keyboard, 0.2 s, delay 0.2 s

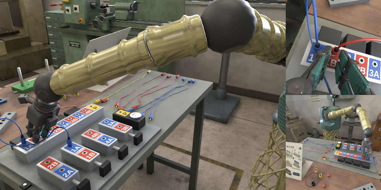R -360 462 697, -43 85 29, 54 -1 84, 21. Camera 548, 0 42 91, 100 1 0

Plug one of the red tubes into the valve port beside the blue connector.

> r4 k5 l7
